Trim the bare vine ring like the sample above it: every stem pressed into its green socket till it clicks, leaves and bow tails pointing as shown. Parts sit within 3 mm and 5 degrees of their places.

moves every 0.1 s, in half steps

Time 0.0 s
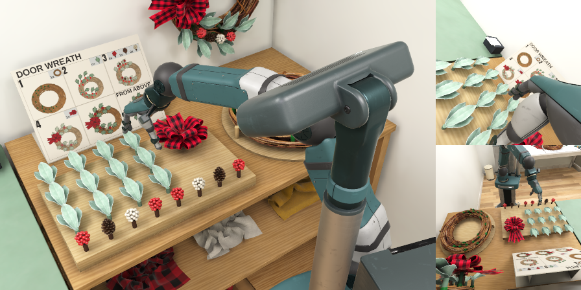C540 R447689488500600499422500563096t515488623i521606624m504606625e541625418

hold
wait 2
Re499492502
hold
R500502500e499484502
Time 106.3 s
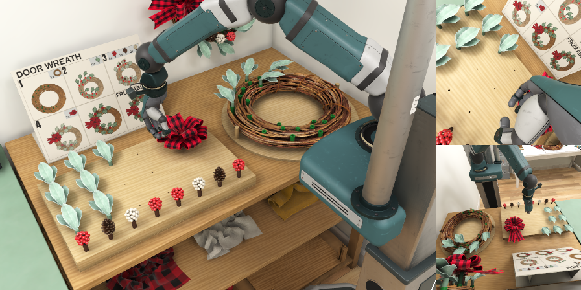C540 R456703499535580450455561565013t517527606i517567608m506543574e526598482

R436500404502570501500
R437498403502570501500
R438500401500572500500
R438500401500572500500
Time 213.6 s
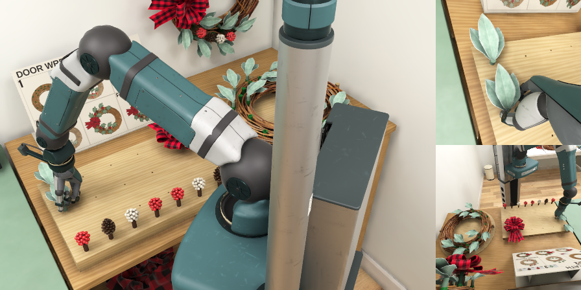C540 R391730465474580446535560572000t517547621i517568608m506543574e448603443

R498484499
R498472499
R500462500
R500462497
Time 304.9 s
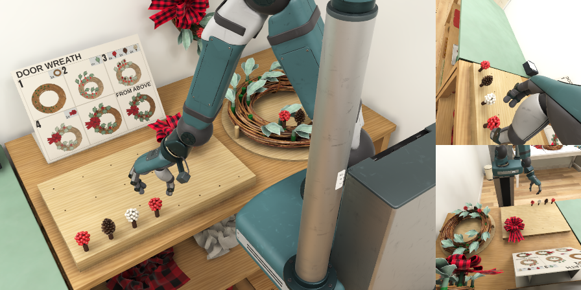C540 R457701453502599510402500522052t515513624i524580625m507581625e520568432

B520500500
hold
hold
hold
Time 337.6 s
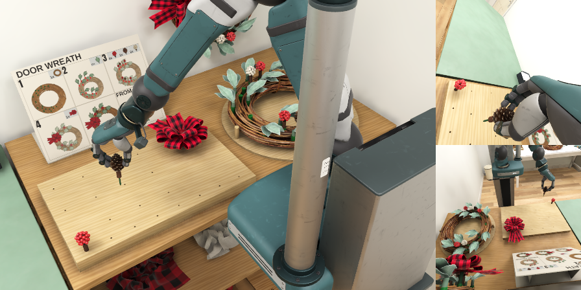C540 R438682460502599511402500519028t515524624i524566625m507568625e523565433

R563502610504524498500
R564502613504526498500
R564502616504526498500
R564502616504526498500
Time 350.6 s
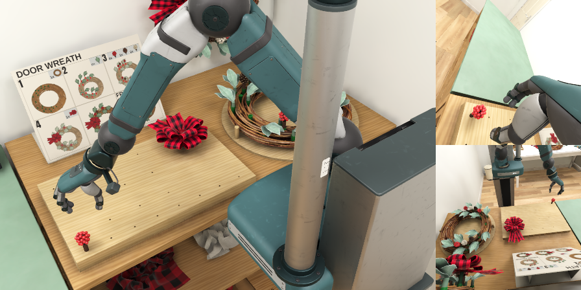C540 R418699438500599511400500498052t516513625i524580626m507581626e499578429

R474552457
R490544480
R497524493500500500500
R500508497500500500500
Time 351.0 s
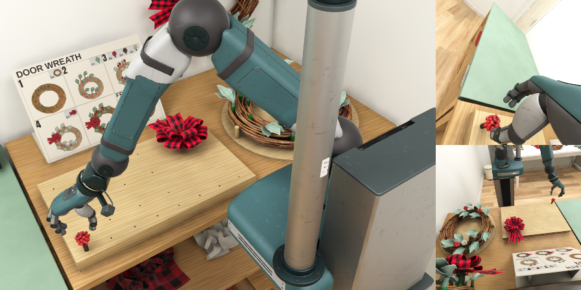C540 R413710430499599511400500493052t516513625i524580626m507581626e492584427

R500502497
hold
hold
hold
R500512510500502500500
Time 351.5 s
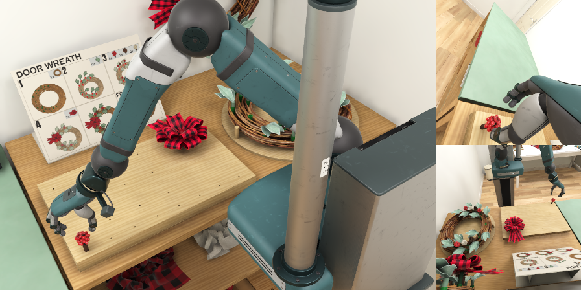C540 R413710430499599510400500493052t516513625i524580626m507581626e492584427

R500526517
R498534516500502500500
R499536509500502500500
R499534504
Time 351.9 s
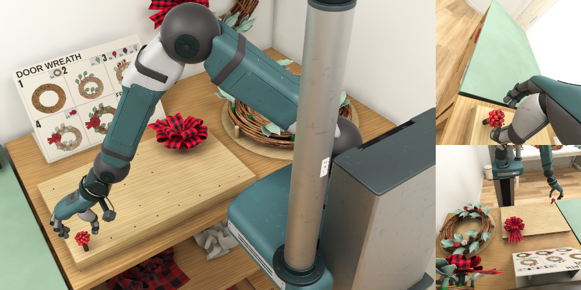C540 R413717433500599510400500495052t516513625i524580626m507581626e488589428

R502528501
R502516501
hold
hold
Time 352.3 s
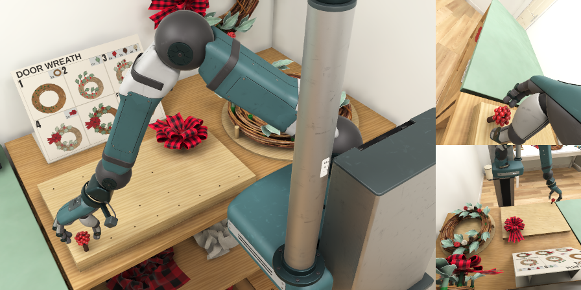C540 R413721433499599511400500495052t516513625i524580626m507581626e486591429

hold
Rt500506500i500495500m500494500
hold
Ri500495500
Rt499505500i500494500m500494500
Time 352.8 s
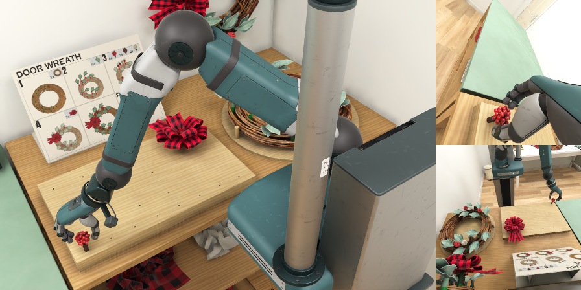C540 R413721433499599511400500495042t516518625i523576626m507575626e486591429

Rt499504500i500494500m500494500
Rt500504500i500494500m500494500
Rt500505500i500494500m500494500
Rt500505500i500494500m500494500
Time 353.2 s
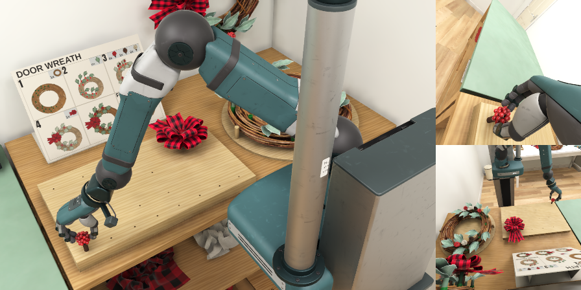C540 R413721433499599511400500495032t515522625i524569626m507569626e486591429

Rt501507499i500496499m500497499
Rt502522494i499490497m499491496
Rt504536486i498484494m499485492
Rt504540483i497481493m499482491
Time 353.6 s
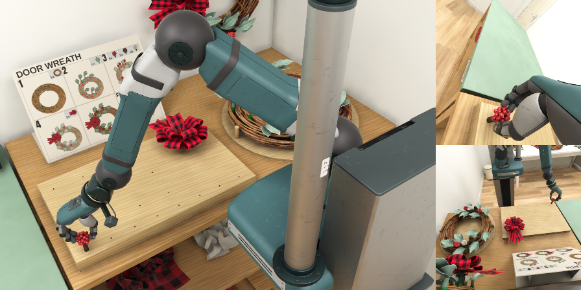C540 R413721433499599511400500495027t515525625i524567626m506567625e486591429

Rt504540483i497479493m499480492
hold
Rt504538483
Ri497478492m499480491
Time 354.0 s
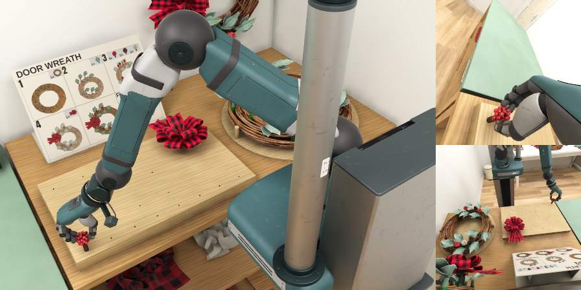C540 R413721433499599511400500495026t515526624i524567626m506567626e486591429

hold
R500490500
R500470500
R501460498
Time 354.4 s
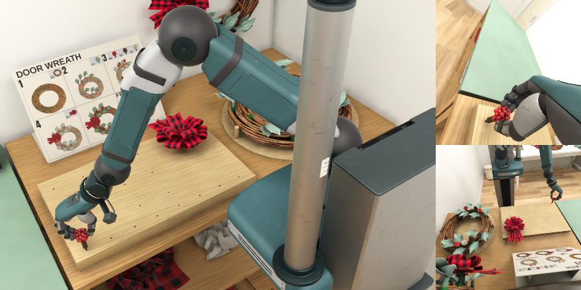C540 R413716433499599511400500495026t515526624i525567626m506567626e487589429

R501460498
R500458500
R500446500
R502430501
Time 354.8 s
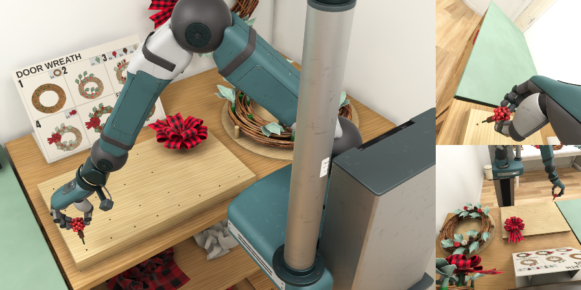C540 R413706433499599511400500495026t515526624i525567626m506567626e493583428

R502414501
R508410513500502500500
R521412532500508500500
R536428556498514499500
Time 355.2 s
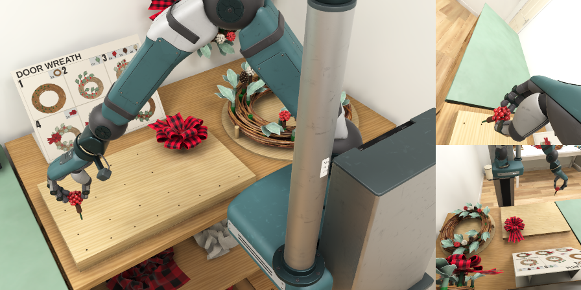C540 R416687438499599510400499499026t515526624i525567626m506567626e506573428

R550456578500518497500
R558480594501520498500
R564494603500524500500
R567500608501526498500
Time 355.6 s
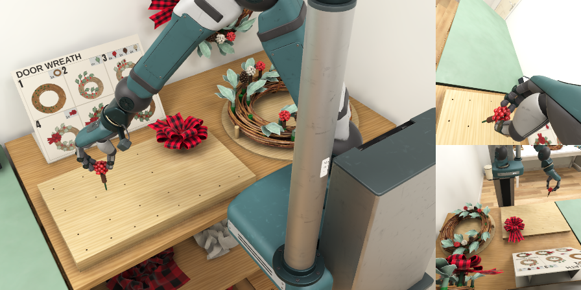C540 R429682457501599510401500516026t515526624i525567626m506567626e517568432

R569502609503524500500
R569502609503524500500
R569500612504526498500
R569500612502526497500
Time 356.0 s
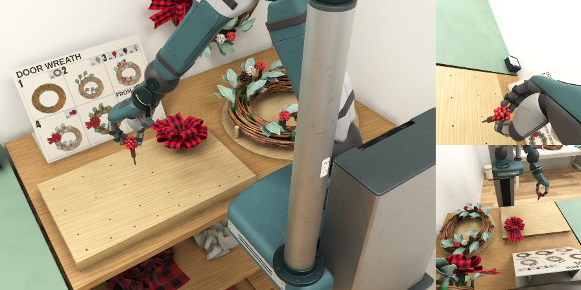C540 R444682480504599511406500534026t515526624i525567626m506567626e523566438

R571502610502526497500
R572502612504526498500
R571500613504526498500
R572500612504524498500
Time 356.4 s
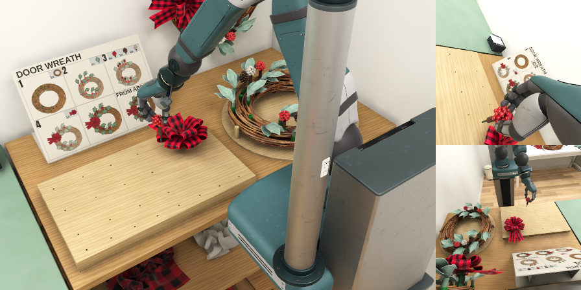C540 R457682499507599511413500550026t515526624i525567626m506567626e527566443

R574500613504524498500
R572500612502526497500t505538484i496477492
R572502612501526498500
R574502613503526500500
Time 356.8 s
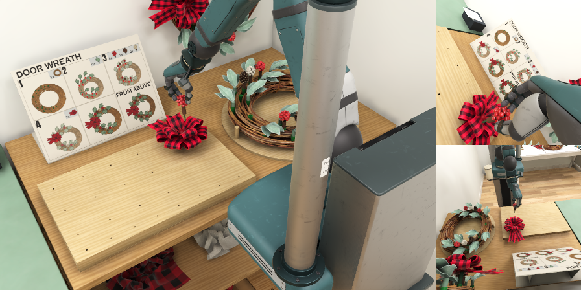C540 R473682525510599510426501567026t515526624i524567626m506567626e529568451

R575500611503524500500
R573500610501524498500
R573502610500524500500
R573500610502524501500
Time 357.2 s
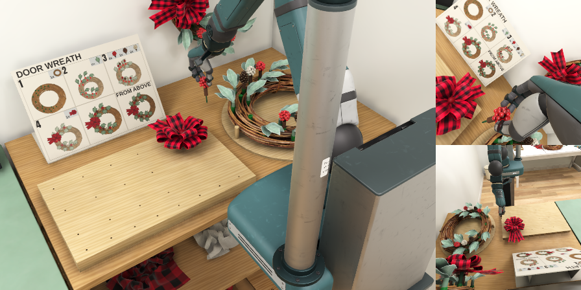C540 R488682548512599508439501580026t515526624i524567626m506567626e532571461

R575500608502524501500
R575500608500524503500
R573502610500524503500
R570508605500522503500
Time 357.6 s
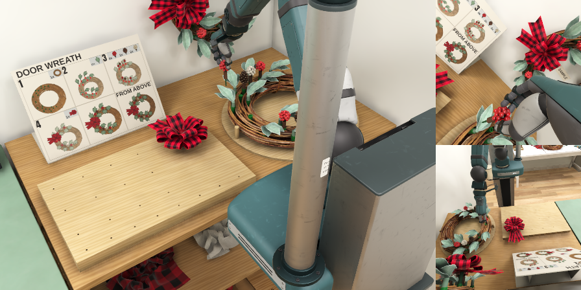C540 R503682571511599505455501589026t515526624i524567626m506567626e535578473

R567518598500520503500
R556538580500516503500
R541562557500512503500
R525568533502508501500
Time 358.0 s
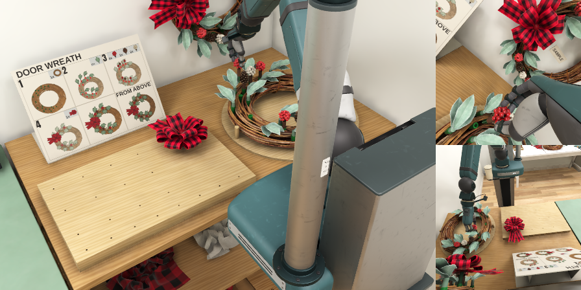C540 R513692585510599503465501594026t515526624i524567626m506567626e538589485

R513558517
R504538505
R502518501
hold
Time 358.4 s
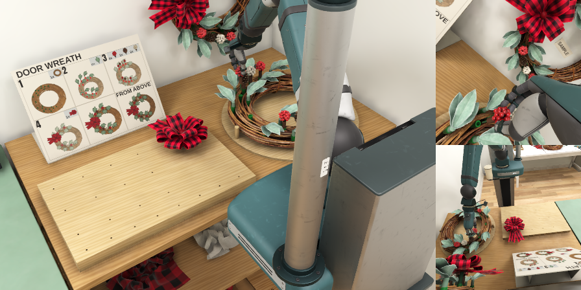C540 R514698587510599504465500594026t515526624i524567626m506567626e537594489

hold
hold
R499510502
R499522502
R499526502
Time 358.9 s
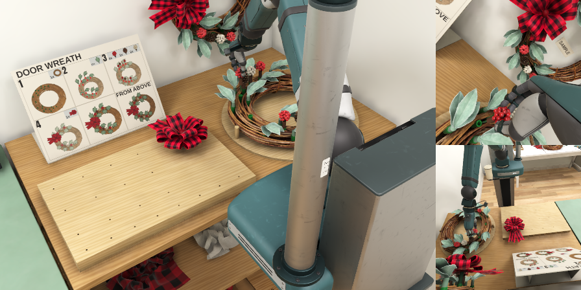C540 R514701587510599504465500594026t515526624i524567626m506567626e537595490

R500526500
R500524500
R500526500
R500528500
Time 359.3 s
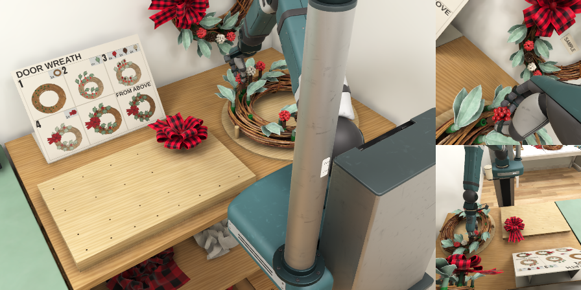C540 R514706587510599504465500594026t515526624i524567626m506567626e537598493

R500526500
R500524500
R500524500
R500522500
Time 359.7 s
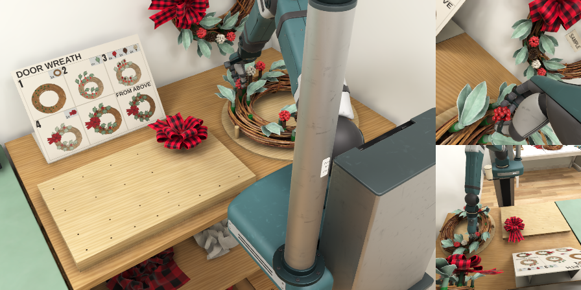C540 R514711587510599504465500594026t515525624i524567626m506567625e536601494

R501526498500500500500
R500526500
Rt505539483i497479492
hold
hold
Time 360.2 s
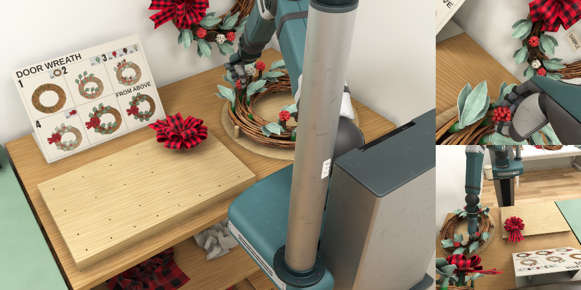C540 R514711587510599505465499594026t514525624i525566625m506566625e536601495

R500518497t502521494i498490497m500490496
R500512497t500501500i499500500m500500501
R500508497t500498500i500502500m500502500
R500502497t500496500i500504500m500504500
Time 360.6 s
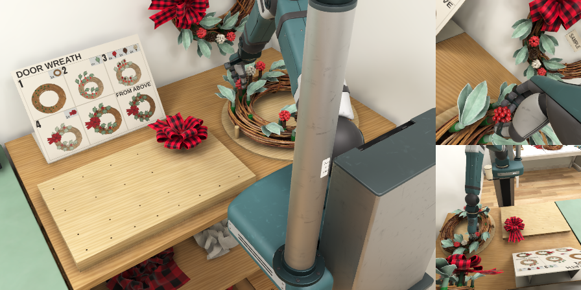C540 R514711587510599504465499594031t514523624i524569626m506568625e536601494

R500498497t501491500i500510500m500510500
R500494500t501488500i499514500m500515500
R500486500t501492500i499509500m500516500
R500478500t500498500i500503500m500513499
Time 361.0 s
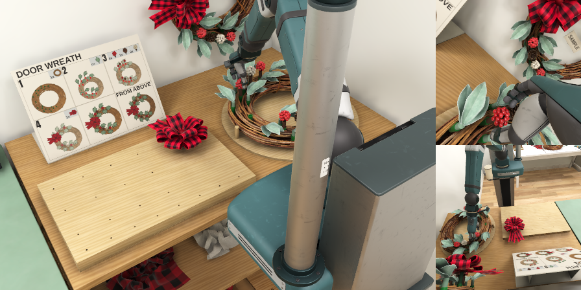C540 R514709587510599504465500594054t515512624i524581626m506583625e536600494

R497456498498500499500m500508499
R487440491496498499500m500497500
R466444475488496499500m500493501
R442460461480494498500
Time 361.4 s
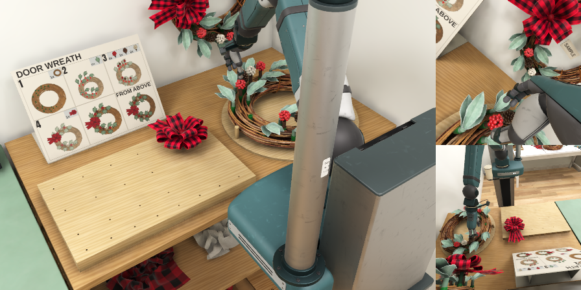C540 R509698583510599498463506593052t515514624i524580626m506582625e536594489

R423480449472492497500
R409494439469490495500
R400502433466490493500
R396502429465490490500
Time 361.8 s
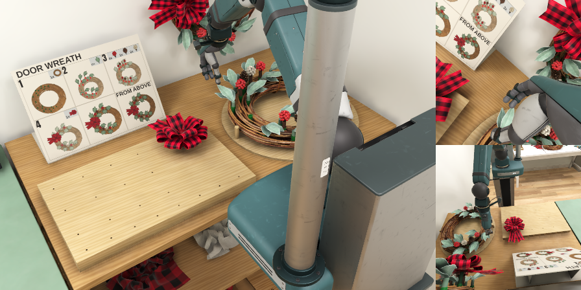C540 R489697569516596476457529586051t515514624i524580626m506580625e527594487

R394502428467490488500
R397504428468490487500
R405504434471490486500
R415506441473492486500
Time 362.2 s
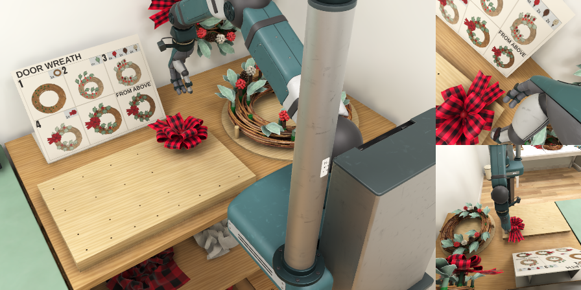C540 R468697553527586456455552573051t515514624i524580626m506580625e515602487

R434518455481494489500
R455530467487496491500
R477538484
R494540495498500499500
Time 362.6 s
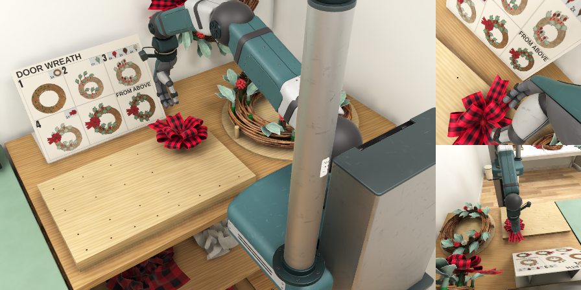C540 R460703547533580450456560567051t515514624i524580626m506580625e507612487

R500524500
R500508500
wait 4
R502500501
hold
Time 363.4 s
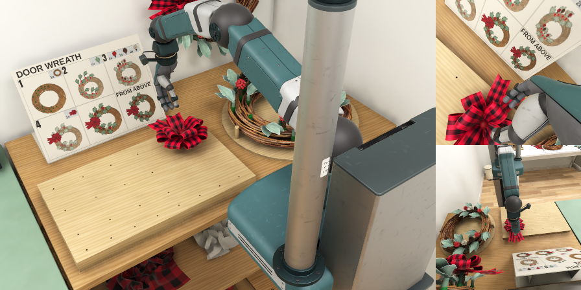C540 R460706547533580450456560567051t515514624i524580626m506580625e506614488

R502500501
hold
hold
R499516502
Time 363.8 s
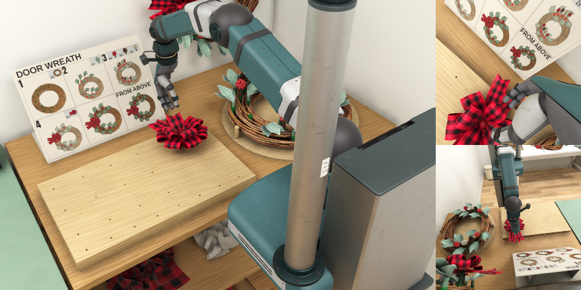C540 R460706547533580450456560567051t515514624i524580626m506580625e506614488

R497534500
R497542500
R498540499
R502532497
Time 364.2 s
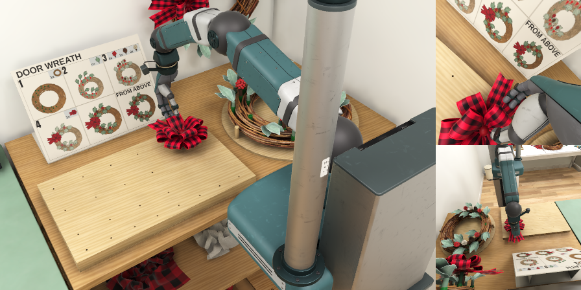C540 R460715547533580450456560567051t515514624i524580626m506580625e505619489

R505526494
R507522490
R507518490500500500500
R505508494
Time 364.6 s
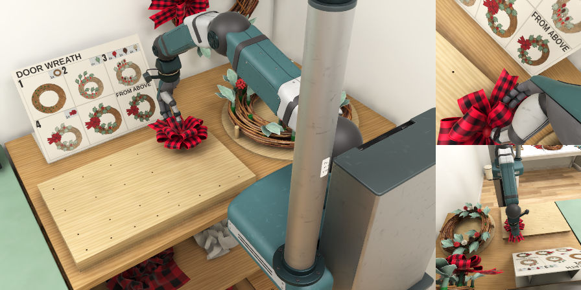C540 R461719545533580450457560567051t515514624i524580626m506580625e505619489

R501502498
hold
hold
Rt500504500i500494500m500495500
hold
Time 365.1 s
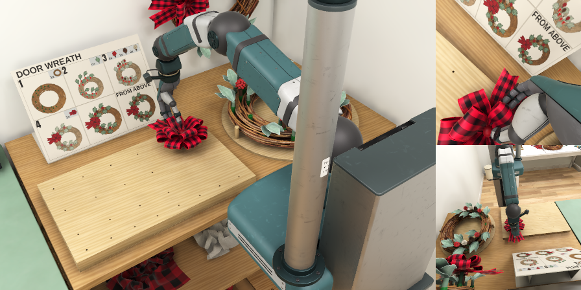C540 R461719545533580450456560567049t515514624i524579626m506579625e505619489

Rt500504500i500494500m500495500
Rt500504500i500493500m500495500
Rt500504500i500494500m500495500
Rt500504500i500493500m500495500
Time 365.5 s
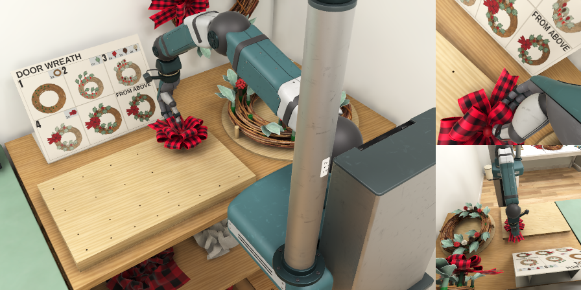C540 R461719545533580450456560567035t515520624i524569626m506571625e505619489

Rt500504500i500493500m500495500
Rt500504500i500493500m500495500
Rt500504500i500493500m500495500
Rt500505500i500493500m500495500
